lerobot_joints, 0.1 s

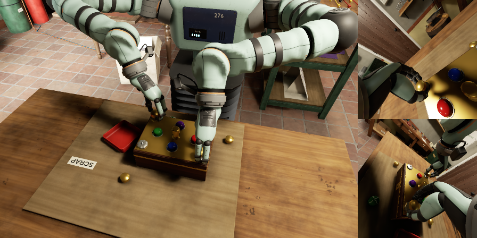R joints 104 64 -87 111 106 -52 29, 505 -77 114, 0 -2 -100, 57 82 -1, 27, tips 13 19 105, 20 59 105, 6 59 105. L joints 106 45 -86 91 92 -89 111, 605 75 113, -1 -1 -100, -98 -18 1, 27, tips 13 -20 104, 20 -60 106, 5 -59 106. Torso joints 211. Base. Camera 947 119 558, -68 -20 -70, -26 97 -2
{"right_j1.pos": 104.0, "right_j2.pos": 64.1, "right_j3.pos": -86.7, "right_j4.pos": 110.5, "right_j5.pos": 105.7, "right_j6.pos": -51.7, "right_j7.pos": 29.3, "right_grip.pos": 34, "right_thumb_x.pos": 12.5, "right_thumb_y.pos": 19.0, "right_thumb_z.pos": 104.9, "right_index_x.pos": 20.4, "right_index_y.pos": 58.9, "right_index_z.pos": 105.4, "right_middle_x.pos": 5.6, "right_middle_y.pos": 59.0, "right_middle_z.pos": 105.1, "left_j1.pos": 105.9, "left_j2.pos": 45.0, "left_j3.pos": -86.0, "left_j4.pos": 90.7, "left_j5.pos": 92.4, "left_j6.pos": -89.4, "left_j7.pos": 110.8, "left_grip.pos": 34, "left_thumb_x.pos": 13.1, "left_thumb_y.pos": -19.8, "left_thumb_z.pos": 104.2, "left_index_x.pos": 19.6, "left_index_y.pos": -60.2, "left_index_z.pos": 105.7, "left_middle_x.pos": 5.4, "left_middle_y.pos": -59.0, "left_middle_z.pos": 105.6, "t1.pos": 211.0, "forward.pos": 0.0, "left.pos": 0.0, "turn_left.pos": 0.0}

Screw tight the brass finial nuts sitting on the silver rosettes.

{"right_j1.pos": 96.1, "right_j2.pos": 60.4, "right_j3.pos": -77.1, "right_j4.pos": 99.0, "right_j5.pos": 132.1, "right_j6.pos": -62.7, "right_j7.pos": -12.4, "right_grip.pos": 34, "right_thumb_x.pos": 12.6, "right_thumb_y.pos": 18.8, "right_thumb_z.pos": 104.9, "right_index_x.pos": 20.4, "right_index_y.pos": 58.7, "right_index_z.pos": 105.3, "right_middle_x.pos": 5.6, "right_middle_y.pos": 59.1, "right_middle_z.pos": 105.1, "left_j1.pos": 112.5, "left_j2.pos": 36.1, "left_j3.pos": -93.9, "left_j4.pos": 81.3, "left_j5.pos": 106.4, "left_j6.pos": -104.9, "left_j7.pos": 140.1, "left_grip.pos": 34, "left_thumb_x.pos": 13.2, "left_thumb_y.pos": -19.3, "left_thumb_z.pos": 104.2, "left_index_x.pos": 20.4, "left_index_y.pos": -59.6, "left_index_z.pos": 105.6, "left_middle_x.pos": 5.4, "left_middle_y.pos": -60.0, "left_middle_z.pos": 105.6, "t1.pos": 211.0, "forward.pos": 0.1, "left.pos": 0.0, "turn_left.pos": 0.0}
